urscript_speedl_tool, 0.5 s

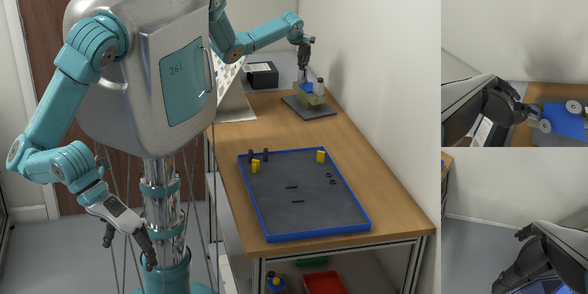R -196 795 892, 0 100 0, 86 0 -51, 96, tips 15 -12 123, 21 106 124, 4 106 125. L 309 881 2063, 0 100 -1, -45 -1 -89, 26, tips 19 -27 124, 23 -70 126, 7 -66 125. Base. Camera 1888, 0 52 85, 100 1 0

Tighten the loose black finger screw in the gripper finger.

speedl(in_tool([0.000, 0.000, 0.000, 0.00, 0.00, 0.00]), a=5) # right
rq_move(0) # right
set_thumb([0.000, 0.000, 0.000]) # right
set_index([0.000, 0.000, 0.000]) # right
set_middle([0.000, 0.000, 0.000]) # right
speedl(in_tool([0.001, 0.000, -0.002, 0.00, 0.01, -0.13]), a=5) # left
rq_move(186) # left
set_thumb([-0.005, 0.000, 0.000]) # left
set_index([0.000, 0.004, -0.002]) # left
set_middle([0.000, -0.002, 0.000]) # left
set_base([0.000, 0.000, 0.000])
